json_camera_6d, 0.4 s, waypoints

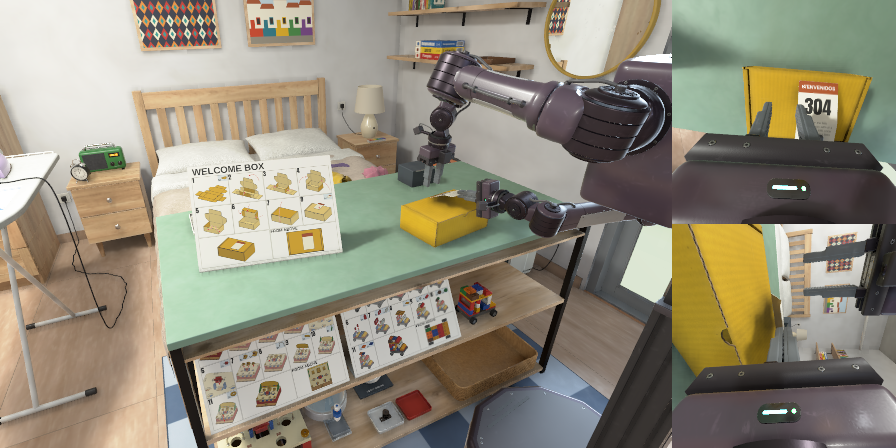R 405 -96 1229, -53 -21 82, -11 -94 -32, 0. L 309 -138 1233, -3 85 53, 85 -26 46, 34. Base. Camera 613, -2 -89 -45
{"right": {"position": [0.405, -0.096, 1.229], "rotation": [-0.844, 0.260, -0.470, -0.113, -0.941, -0.318], "gripper": 0.000}, "left": {"position": [0.309, -0.138, 1.233], "rotation": [-0.530, -0.464, 0.709, 0.847, -0.261, 0.463], "gripper": 0.034}, "base": [0.000, 0.000, 0.000]}

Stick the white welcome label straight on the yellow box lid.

{"right": {"position": [0.410, -0.072, 1.234], "rotation": [-0.844, 0.259, -0.470, -0.117, -0.944, -0.310], "gripper": 0.000}, "left": {"position": [0.357, -0.123, 1.292], "rotation": [-0.539, -0.467, 0.701, 0.841, -0.261, 0.474], "gripper": 0.034}, "base": [0.000, 0.000, 0.000]}
